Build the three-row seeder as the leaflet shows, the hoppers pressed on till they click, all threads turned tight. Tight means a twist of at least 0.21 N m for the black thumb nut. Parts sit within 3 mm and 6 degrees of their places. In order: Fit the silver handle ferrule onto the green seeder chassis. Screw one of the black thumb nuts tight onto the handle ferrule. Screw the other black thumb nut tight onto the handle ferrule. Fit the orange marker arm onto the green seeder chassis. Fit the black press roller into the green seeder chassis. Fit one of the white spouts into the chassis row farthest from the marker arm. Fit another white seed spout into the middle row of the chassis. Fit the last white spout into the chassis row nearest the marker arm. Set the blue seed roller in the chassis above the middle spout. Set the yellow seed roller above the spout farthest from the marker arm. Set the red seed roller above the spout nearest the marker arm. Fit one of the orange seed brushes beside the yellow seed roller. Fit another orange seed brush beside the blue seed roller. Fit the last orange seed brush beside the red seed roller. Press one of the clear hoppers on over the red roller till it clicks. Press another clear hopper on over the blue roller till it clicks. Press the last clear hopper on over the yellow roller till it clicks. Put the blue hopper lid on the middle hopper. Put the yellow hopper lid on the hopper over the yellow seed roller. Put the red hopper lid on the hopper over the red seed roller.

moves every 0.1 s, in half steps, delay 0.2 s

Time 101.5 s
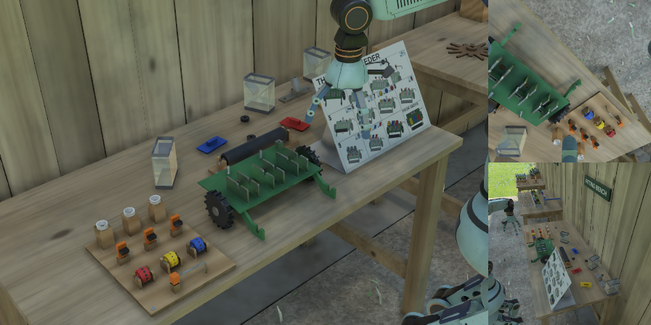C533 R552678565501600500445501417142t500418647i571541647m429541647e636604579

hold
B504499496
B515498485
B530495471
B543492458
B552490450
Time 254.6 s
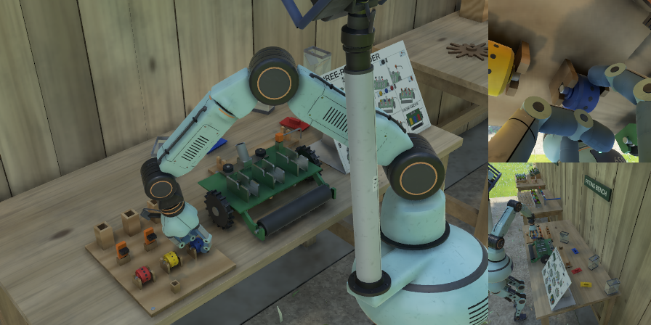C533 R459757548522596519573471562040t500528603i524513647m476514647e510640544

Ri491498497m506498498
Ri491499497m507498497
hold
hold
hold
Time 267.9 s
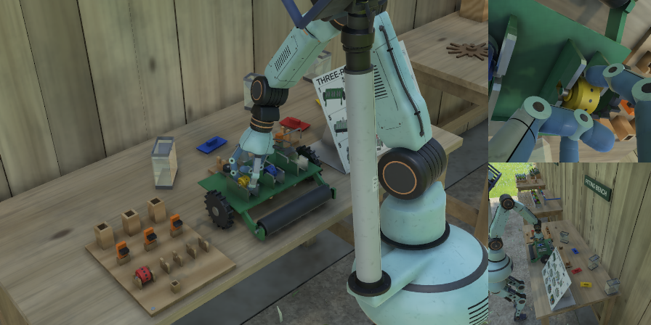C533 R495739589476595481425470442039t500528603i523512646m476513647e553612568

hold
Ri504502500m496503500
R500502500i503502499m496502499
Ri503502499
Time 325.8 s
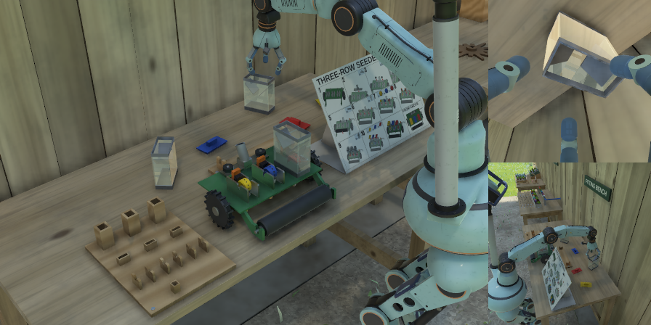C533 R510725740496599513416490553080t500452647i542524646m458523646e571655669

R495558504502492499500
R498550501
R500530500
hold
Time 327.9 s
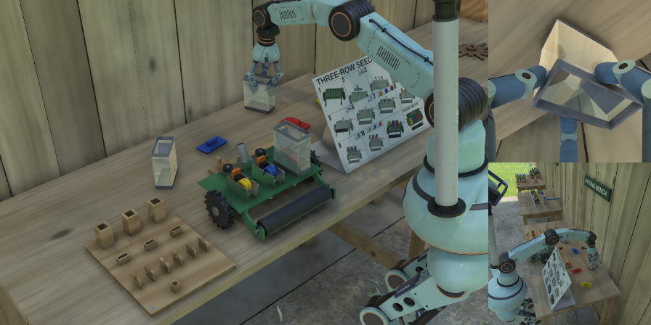C533 R509737741495599513413489548050t500469645i530517646m470516646e570658670

R500438418498506501500
R501440393498508501500
R503442382500510500500
R504444381500510500500
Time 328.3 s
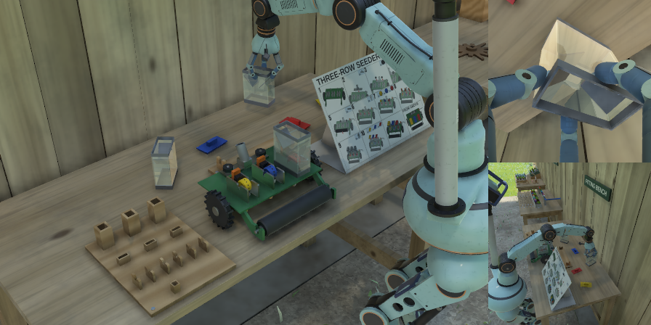C533 R509724728495599513414489551050t500469645i530517646m471516646e573640658

R503446379497508500500
R502446378497508500500
R502444378499508498500
R501446381499510498500
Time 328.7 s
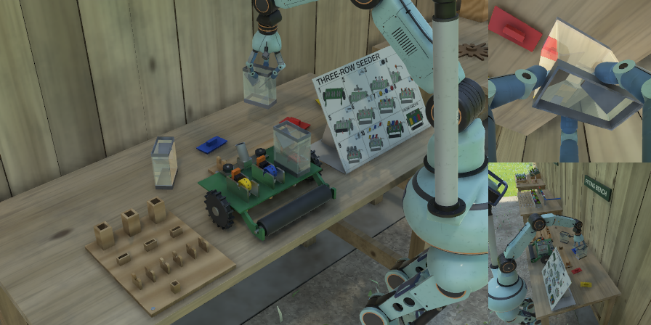C533 R509712702495599514418488556050t500469645i530517646m471516646e580623642

R500446379497510500500i461480476m538481477
R502446378497508500500
R503444379497508500500
R502444378497510500500
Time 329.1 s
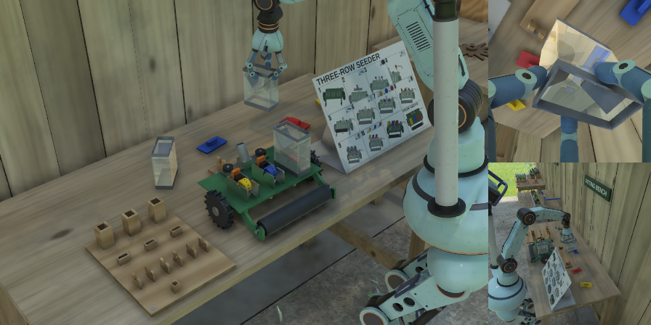C533 R510700675496599514422488562050t500469645i530517646m471516646e588613628

R500446379498510501500
R500446376498508501500
R500448376497508500500
R500464376499510498500
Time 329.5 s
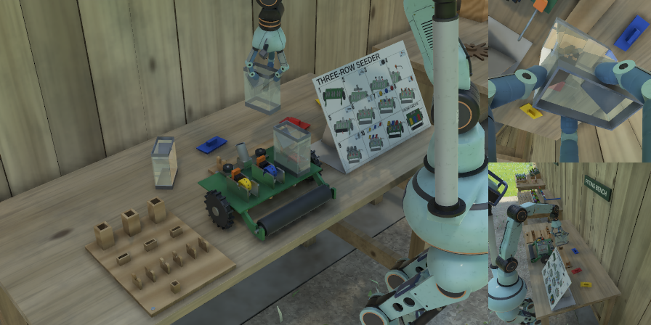C533 R511688649496599515427487567050t500469645i530517646m470516646e596608619

R499482372499510498500
R499506372497510500500
R501532381497508500500t500527488i461481476m539482477
R501568399497506500500
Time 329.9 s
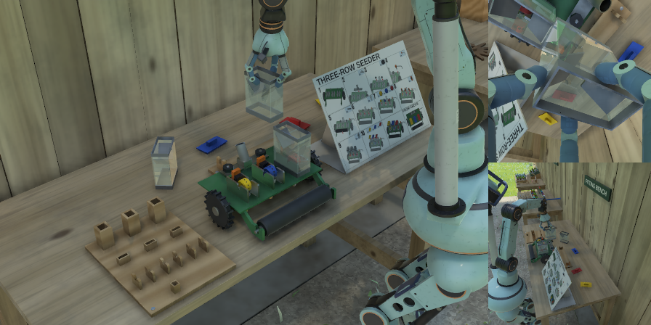C533 R511681621498599515432487572050t500469645i530517646m470516646e598607614

R500596423498506501500
R500598456
R500578484
R500544497
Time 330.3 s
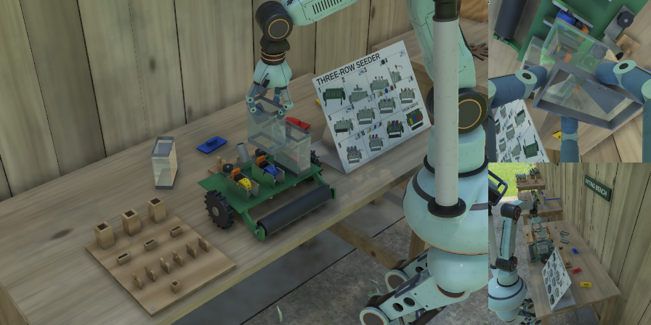C533 R511698601498599515435487575050t500470645i530517646m471517646e592609610

R500514500
hold
hold
R502500496
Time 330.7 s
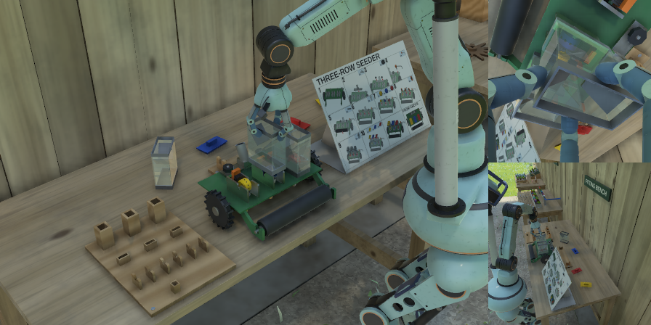C533 R511706600498599514435488575050t500470645i530517646m471517646e590610609

R503500495500502500500
R505502496
R502506499
R500512500
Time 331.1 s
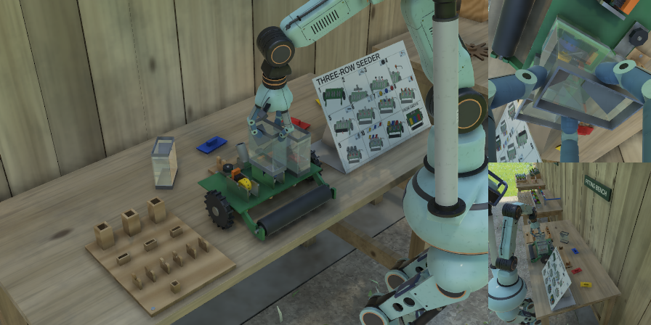C533 R512706600498599514436488576050t500470645i530517646m471517646e591610609

R500520500
R500530500
R500536500
R500538500t500526488i460481475
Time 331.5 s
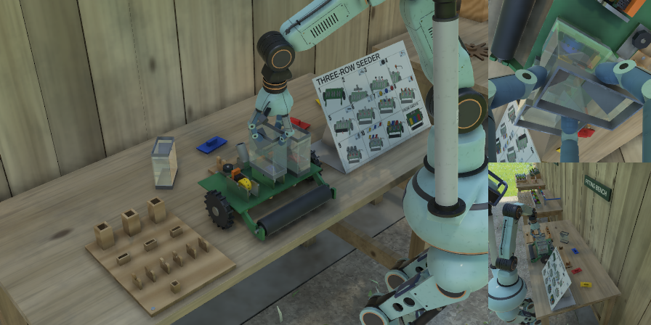C533 R512712600498599514436488576050t500470645i530517646m471517646e589611609

R501538502
R502530499
R502522499
R500526500t500525489m540483477
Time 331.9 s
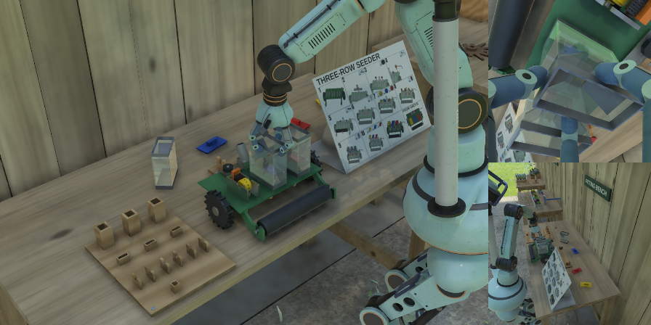C533 R512718600498599515436487576050t500470645i530517646m471517646e586612608

R498532501t500527487i463478478m537479478
R498532501
R501526502
R500510500
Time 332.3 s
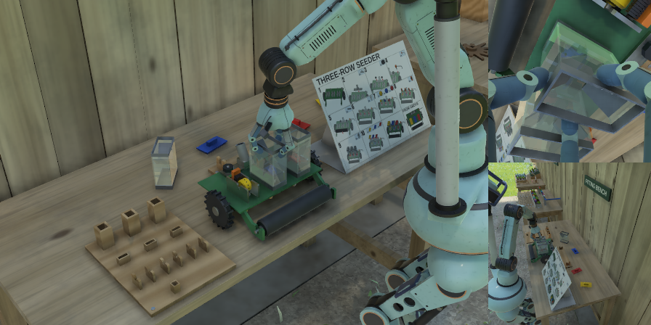C533 R512719599497599515436487576049t500472644i530519645m470517645e585612608

R498492501
R500490503
hold
Rt500527487i463479479m536481479
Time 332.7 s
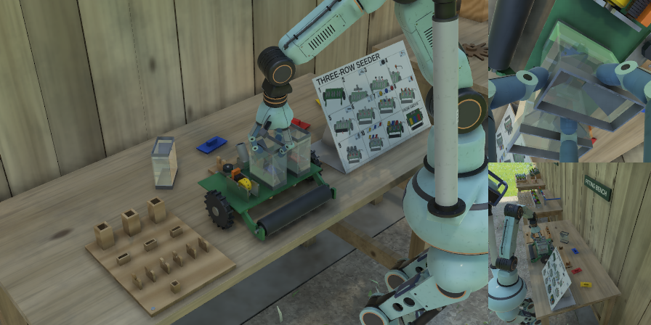C533 R512718600498599514436488576049t500471644i530518645m470516645e586612608

hold
R502494499t500521491i471483486m529485486
R502496499t500507498i489494497m511495497
R500498500t500499500i501500500m499500500
Rt500497500i502501500m498501500
Rt500496500i504502500m496502500
Rt500485501i511506500m489507500
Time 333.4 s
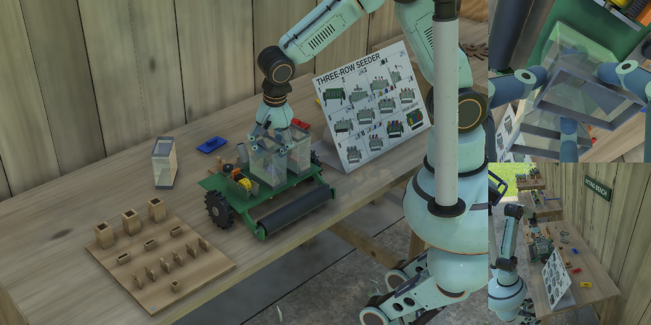C533 R512718600498599514436488576055t500468645i533519646m468517646e586612608

R502496499t500485501m490507500
R500480500t500489501i506503500m493505500
R500460500m498502500
R500448500
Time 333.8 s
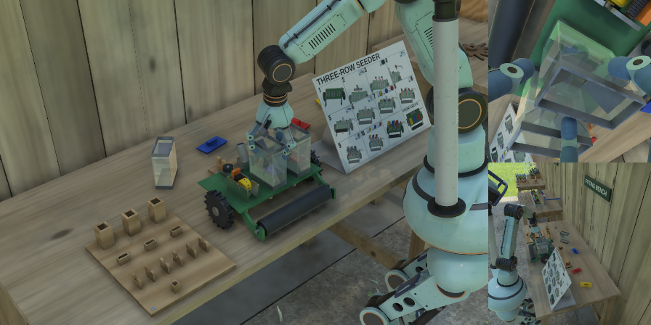C533 R512716600498599514436488576079t500453646i542524646m459523646e587612608

R500446500
R500466500
R500488500
hold
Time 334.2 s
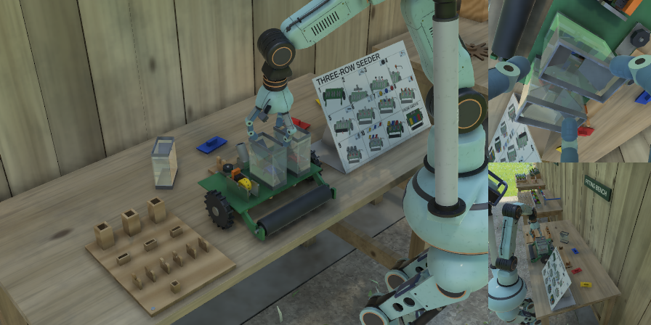C533 R512706600498599514436487576080t500452646i542524646m458524646e591610609

hold
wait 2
B500501500
B501505500
B503511500
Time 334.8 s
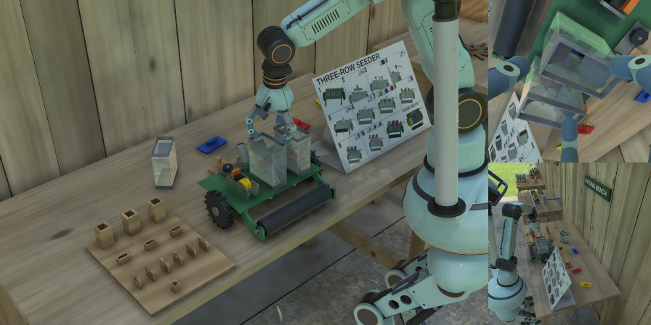C533 R512705600498599514436488576080t500452646i542524646m458524646e591610609

B504517500
B505522499
B506526499
B507529500
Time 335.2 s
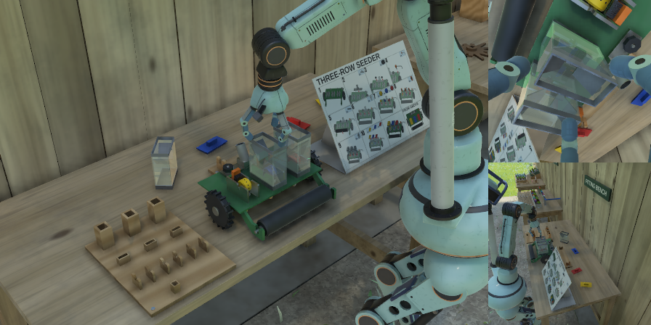C533 R507706595498599514436488576080t500452646i542524646m458524646e586610604

B508532500
B509534499
B509536499
B509535500
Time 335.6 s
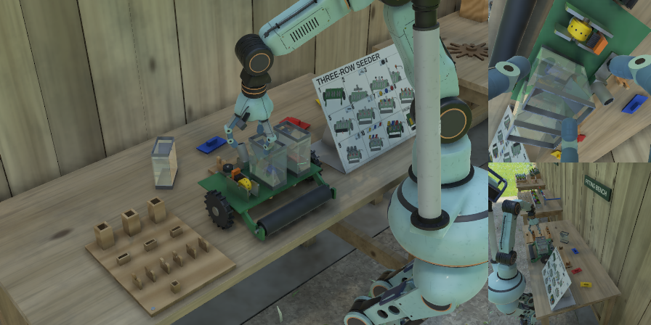C533 R496705586498599514436488576080t500452646i542524646m458524646e575610595

B508534500
B508533499
B508531499
B507527500
